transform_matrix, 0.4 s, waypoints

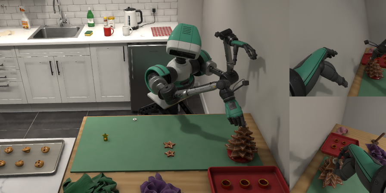R 764 -284 198, 31 30 -91, 70 -71 1, 6, tips 17 33 105, 18 63 108, 7 45 64, -10 43 58, -22 41 52. L 546 4 391, 51 -38 -77, -84 -6 -53, 96, tips 15 12 123, 21 -106 124, 4 -106 125, -12 -107 122, -28 -104 102. Base. Camera 1427 -1484 1093, -66 57 -49, 66 75 -3
right matrix: 0.642 0.704 0.305 0.764 0.639 -0.710 0.295 -0.284 0.425 0.005 -0.905 0.198; gripper: 0.006; thumb: 0.017 0.033 0.105; index: 0.018 0.063 0.108; middle: 0.007 0.045 0.064; ring: -0.010 0.043 0.058; little: -0.022 0.041 0.052
left matrix: -0.155 -0.845 0.512 0.546 -0.921 -0.063 -0.383 0.004 0.356 -0.532 -0.768 0.391; gripper: 0.096; thumb: 0.015 0.012 0.123; index: 0.021 -0.106 0.124; middle: 0.004 -0.106 0.125; ring: -0.012 -0.107 0.122; little: -0.028 -0.104 0.102
base: 0.000 0.000 0.000

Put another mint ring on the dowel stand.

right matrix: 0.642 0.704 0.304 0.763 0.639 -0.710 0.296 -0.284 0.424 0.004 -0.906 0.166; gripper: 0.002; thumb: 0.018 0.034 0.105; index: 0.018 0.061 0.107; middle: 0.007 0.044 0.066; ring: -0.010 0.042 0.060; little: -0.021 0.040 0.054
left matrix: -0.155 -0.845 0.512 0.546 -0.922 -0.063 -0.383 0.004 0.356 -0.531 -0.769 0.391
